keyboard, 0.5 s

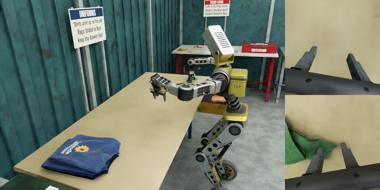R 456 774 2266, 0 100 7, 6 7 -100, 39. L 97 669 1582, 14 89 44, 88 9 -47, 69. Base. Camera 1620, -2 37 93, 100 5 0

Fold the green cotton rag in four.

R> f10
